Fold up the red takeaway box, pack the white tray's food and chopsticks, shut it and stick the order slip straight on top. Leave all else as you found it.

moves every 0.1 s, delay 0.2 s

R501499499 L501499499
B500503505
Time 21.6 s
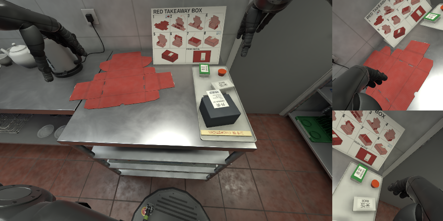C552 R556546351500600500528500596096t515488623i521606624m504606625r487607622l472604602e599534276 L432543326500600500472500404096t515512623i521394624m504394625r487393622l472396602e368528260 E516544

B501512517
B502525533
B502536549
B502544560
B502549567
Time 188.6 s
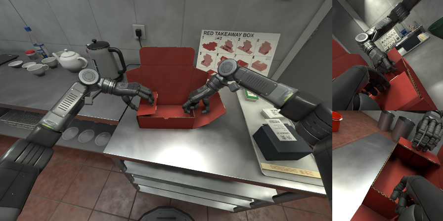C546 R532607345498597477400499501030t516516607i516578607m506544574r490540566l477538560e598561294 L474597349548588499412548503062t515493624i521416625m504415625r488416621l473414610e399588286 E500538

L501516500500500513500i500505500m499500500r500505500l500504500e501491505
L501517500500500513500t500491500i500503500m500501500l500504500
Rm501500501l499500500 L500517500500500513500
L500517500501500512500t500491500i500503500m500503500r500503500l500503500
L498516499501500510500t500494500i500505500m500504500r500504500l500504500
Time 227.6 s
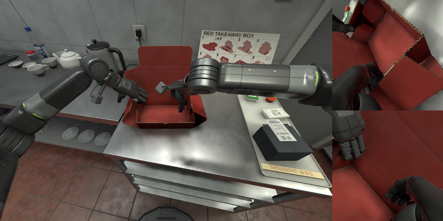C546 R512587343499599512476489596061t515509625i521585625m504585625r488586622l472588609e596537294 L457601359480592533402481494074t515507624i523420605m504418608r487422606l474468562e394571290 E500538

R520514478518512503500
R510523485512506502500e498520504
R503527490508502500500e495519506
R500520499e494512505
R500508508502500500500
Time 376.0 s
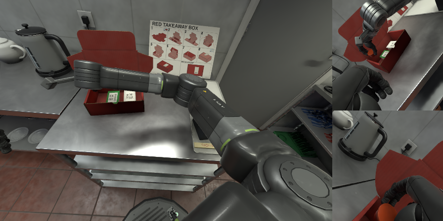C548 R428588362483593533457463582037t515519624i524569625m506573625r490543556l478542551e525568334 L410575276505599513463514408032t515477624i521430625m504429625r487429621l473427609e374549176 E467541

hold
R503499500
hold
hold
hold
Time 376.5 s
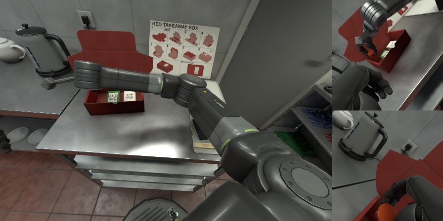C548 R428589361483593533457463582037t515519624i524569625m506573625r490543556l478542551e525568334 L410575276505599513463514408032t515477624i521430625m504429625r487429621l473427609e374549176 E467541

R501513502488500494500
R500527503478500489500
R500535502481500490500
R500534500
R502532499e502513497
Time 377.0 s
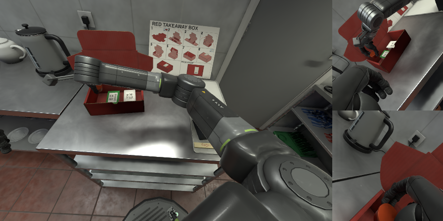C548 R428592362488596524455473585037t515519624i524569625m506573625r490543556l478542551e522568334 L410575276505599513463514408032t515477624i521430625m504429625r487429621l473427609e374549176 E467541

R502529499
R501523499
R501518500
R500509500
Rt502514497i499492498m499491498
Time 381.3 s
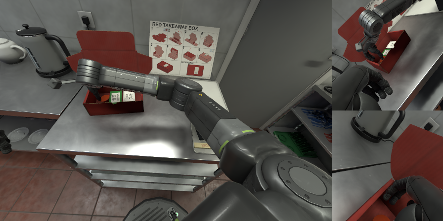C548 R428601362493599514454484587052t515513624i524580625m506580625r490540566l478539559e522570333 L410576276505599513463514408032t515477624i521430625m504429625r487429621l473427609e374549176 E467541

R502483499
hold
hold
hold
hold
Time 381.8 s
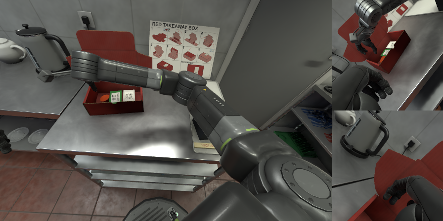C548 R428587362486595527456469584053t515513624i524580625m506580625r490540566l478539559e524565334 L410575276505599513463514408032t515477624i521430625m504429625r487429621l473427609e374549177 E467541

hold
R506513502495506498500t500499500i500502500m500502500
R510526505490511496500
R511534507488513496500m500502500
R510533506490511496500
R507530504494507497500
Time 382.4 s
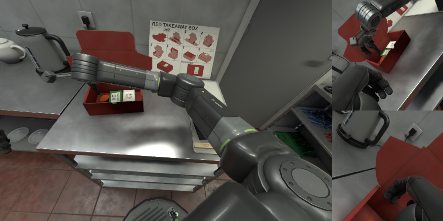C548 R430594363492598520463478590055t514512624i524582625m506582625r490540566l478539559e522567334 L410576276505599513463514408032t515477624i521430625m504429625r487429621l473427609e374549176 E467541

R504526501498503499500e499509497
R502520500
R502516499
R501514499
R501512500
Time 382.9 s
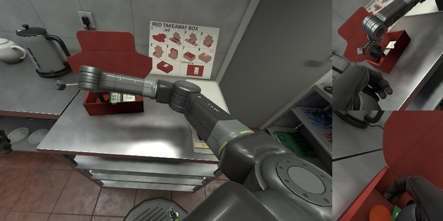C548 R432608364496599513470486594055t514512624i524582625m506582625r490540566l478539559e521573332 L410576276505599513463514408032t515477624i521430625m504429625r487429621l473427609e374549176 E467541

R501508500
hold
hold
hold
Rt501506500i500494500m500494500
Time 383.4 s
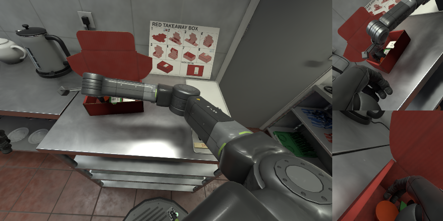C548 R432612364496599513470486594055t514512624i524582625m506582625r490540566l478539559e522576331 L410576276505599513463514408032t515477624i521430625m504429625r487429621l473427609e374549176 E467541

Rt501512500i500489500m500489500
Rt500502500i500499500m500498500
Rt500505500i500498500m500499500r500500499l501500499
Rt500509499i499497500m500497499r500500497l501500497
Rt501512498i499493499m500494498
Rm500495499r500500497l501500497
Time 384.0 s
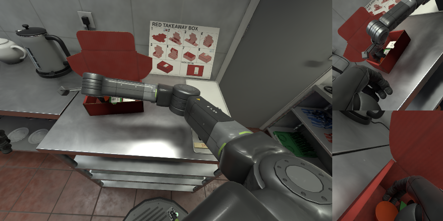C548 R432612364496599513470486594042t515520624i524576625m506576625r490540565l479539559e522576331 L410576276505599513463514408032t515477624i521430625m504429625r487429621l473427609e374549176 E467541

Rt501510498i500493499m500495499r500500497l500500498
Rl500500498
Rr500500497l500500498
Rt500510498l500501498
Rr500501497l500501498
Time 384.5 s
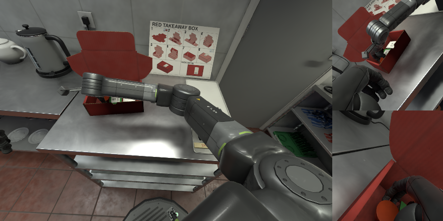C548 R432612364496599514470486594036t515522624i524573625m506574625r491540561l479539555e522576331 L410576276505599513463514408032t515477624i521430625m504429625r487429621l473427609e374549176 E467541

hold
hold
Rr499501499l500501499
hold
hold
Rr500501499l500501499
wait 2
R498497499499500503500
R495496499499500505500
R496497499499500508500
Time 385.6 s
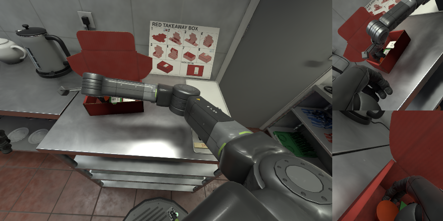C548 R432612364496599513470486594036t515523624i524573625m506574625r490542556l478542551e522576331 L410576276505599513463514408032t515477624i521430625m504429625r487429621l473427609e374549176 E467541

R498498499499500510500
R501500499498500511500
R501500500498500510500
R501502500498500508500
R501504499499500506500
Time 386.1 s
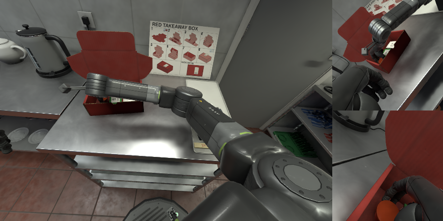C548 R430612364483598511472484595036t515523624i524573625m506574625r490542556l478542551e525578331 L410576276505599513463514408032t515477624i521430625m504429625r487429621l473427609e374549176 E467541

hold
hold
hold
hold
Rt501505500i499498500m500498500
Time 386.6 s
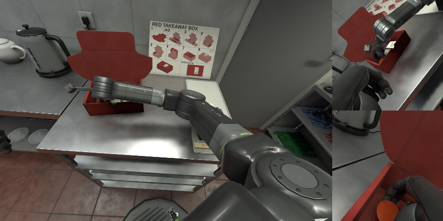C548 R430613363474596510474483595036t515523624i524573625m506574625r490542556l478542551e528581331 L410576276505599513463514408032t515477624i521430625m504429625r487429621l473427609e374549176 E467541

Rt500501500i500499500m500499500
R501499500t500499500i500501500m500501500
Rt500499500i500502500m500502500
Rt500498500i500502500m500503500
Rt500498500i500503500m500503500
Rt500494500i500505500m500504500r500500503l501498502
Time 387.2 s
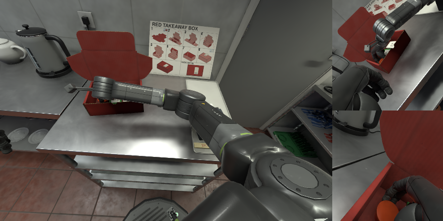C548 R430613363474596510474483595040t515520624i524575625m506575625r490542556l478542551e528581331 L410576276505599513463514408032t515477624i521430625m504429625r487429621l473427609e374549176 E467541

Rt500494500i500504500r500499504l500499502
Rr500497504l500499504
Rm500501500r500499505l500499503
Rl501497504
Rr500500504l501498503
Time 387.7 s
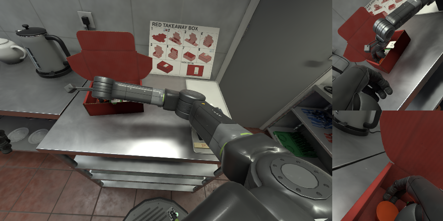C548 R430613363474596510474483595051t515514624i524580625m506580625r490540560l478541554e528581331 L410576276505599513463514408032t515477624i521430625m504429625r487429621l473427609e374549176 E467541

Rr500500502l501499503
Rr500500502
R502492500
R502480500l500501501e499489505
R501467500501500501500e498484506
R501461499503501501500e497483505
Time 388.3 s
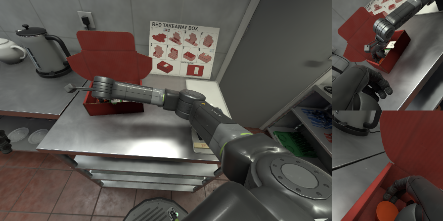C548 R430612363474596510474483595051t515514624i524580625m506580625r490540565l479538559e528581331 L410576276505599513463514408032t515477624i521430625m504429625r487429621l473427609e374549176 E467541

R501457498506502502500e497483504
R502455498510502503500e497483504
R512460493510496502500e513486507
R531472484506485498500e539491510
R548483477503476495500e561494510
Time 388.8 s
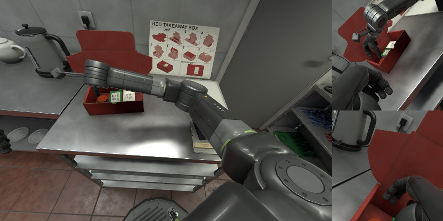C548 R430593363472594518476475594052t515514624i524580625m506580625r490540566l479539559e527572334 L410575276505599513463514408032t515477624i521430625m504429625r487429621l473427609e374549176 E467541

R555487474502471494500e569493507
R556489473502470493500e570491501
R555489473501470493500e568488496
R555488472501469493500e567485490
R555489472501469492500e564484486
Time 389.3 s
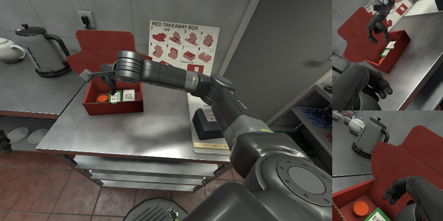C548 R447584354472595516446471579052t515514624i524580625m506580625r490540566l479539559e554568337 L410575276505599513463514408032t515477624i521430625m504429625r487429621l473427609e374549176 E467541

R555488472501469492500
R555488472501470493500
R555488472501470493500
R554488472501470493500
R543490477500475494500
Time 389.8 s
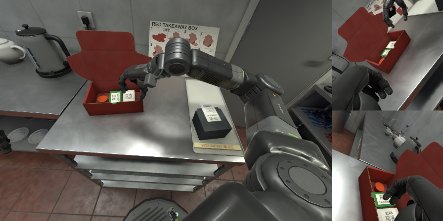C548 R474579340479598506411478540052t515514624i524580625m506580625r490540566l479539559e584561330 L410576276505599513463514408032t515477624i521430625m504429625r487429621l473427609e374549176 E467541

R523494487499486497500
R507498496499495499500
hold
hold
hold
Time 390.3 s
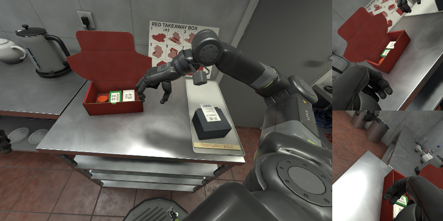C548 R494576330486599501401486505052t515514624i524580625m506580625r490540566l479539559e597557322 L409576276505599513463514408032t515477624i521430625m504429625r487429621l473427609e373549177 E467541

hold
hold
R500500500
hold
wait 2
B500500499
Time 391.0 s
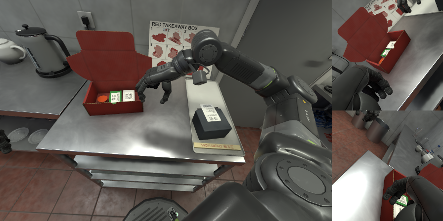C548 R494576330486599501401486505052t515514624i524580625m506580625r490540566l479539559e597557322 L409576276505599513463514408032t515477624i521430625m504429625r487429621l473427609e373549177 E467541

B501503493
B503509480
B506516465
B509521452
B511526443
B513529435
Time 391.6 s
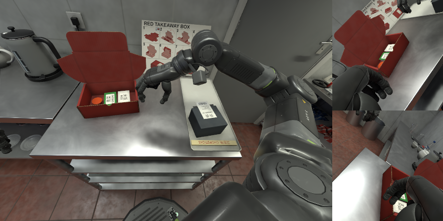C548 R493576330486599501401486505052t515514624i524580625m506580625r490540566l479539559e595557324 L409575276505599513463514408032t515477624i521430625m504429625r487429621l473427609e375549174 E467541

B514531429
B514532425
B514532426
B514530431
B512527438
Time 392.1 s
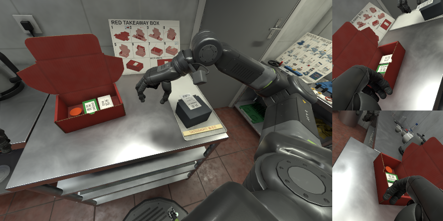C548 R494576330486599501401486505052t515514624i524580625m506580625r490540566l479539559e597557322 L410576276505599513463514408032t515477624i521430625m504429625r487429621l473427609e373549177 E467541

B510523447
B507518458
B505513471
B502506486
hold
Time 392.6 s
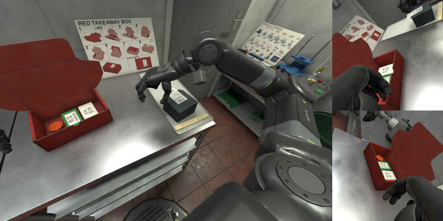C548 R494576330486599501401486505052t515514624i524580625m506580625r490540566l479539559e597557323 L410576276505599513463514408032t515477624i521430625m504429625r487429621l473427609e375549175 E467541

hold
hold
hold
hold
E504502
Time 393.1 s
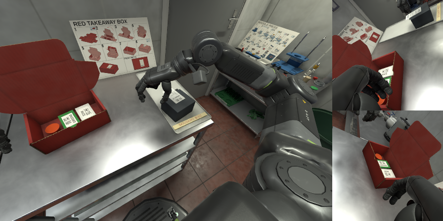C548 R493576330486599501401486505052t515514624i524580625m506580625r490540566l479539559e597557322 L409575276505599513463514408032t515477624i521430625m504429625r487429621l473427609e373549177 E467541

E521513
E545529
E562540
E559537
hold
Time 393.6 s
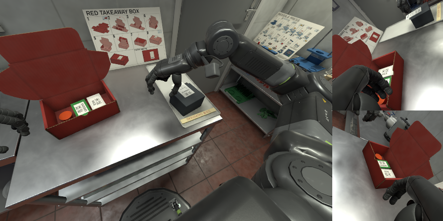C553 R504574331486599502402486515052t515514624i524580625m506580625r490540566l479539559e606556312 L415574286506599512453514413032t515477624i521430625m504429625r487429621l473427609e368547191 E473545

hold
hold
hold
hold
hold
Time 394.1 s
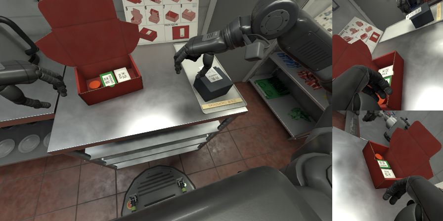C559 R521572330487599504406486532052t515514624i524580625m506580625r490540566l479539559e618554294 L425572301508599511439514422032t515477624i521430625m504429625r487429621l473427609e364545215 E483552

hold
Rt500499500i499501500
Rt500495501i498506501m499492497
Rt500487501i496515501m499478485
Rt500480500i494520500m499468466
Rt500480498i494518497m501474456
Ri495510497m501487471
hold
Rm500500495
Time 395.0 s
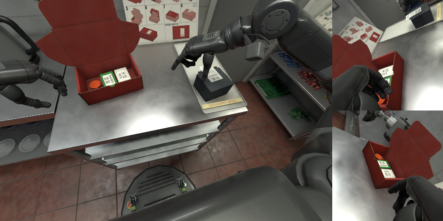C559 R521572330487599504406486532066t515493625i518601625m505547590r490540566l479539559e618554294 L425572301508599511439514422032t515477624i521430625m504429625r487429621l473427609e364545215 E483552

Rm500500496
hold
hold
hold
R515500499499507499500t500509501i500489502
R529502500498515499500t500514501i500483500
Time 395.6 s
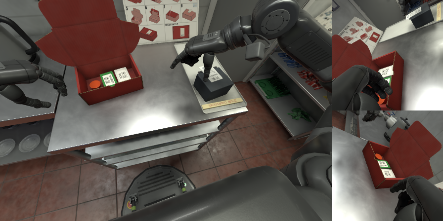C559 R521572330487599504406486532072t515488623i515605623m506543575r490540566l479539559e618554294 L425572301508599511439514422032t515477624i521430625m504429625r487429621l473427609e364545215 E483552

R538502500498520498500t500514499i500484495
R538502499498520498500t500511494i500487487
R538502499498519498500t500512487i501489484
R537502500498519498500t501511485i502490489
R537502501498519498500t501510488i501490495
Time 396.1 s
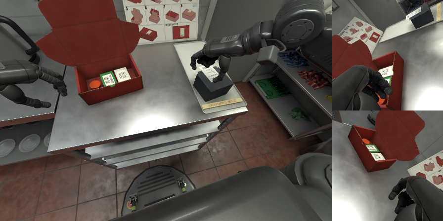C559 R536574330490599505417489555041t515507621i515582615m506543575r490540566l479539559e626550282 L425572301508599511439514422032t515477624i521430625m504429625r487429621l473427609e363545215 E483552

R537502501498520497500t501511494i500497499
R537503500498520497500t500504499
R537503500498519498500t500503499i501494499m500500498r500500499l500500499
R537503500498519498500t500498500i500498501m500500499r500500501l500500501
R536503501498518498500t501502500i500498501r500500501l500500501e503493474
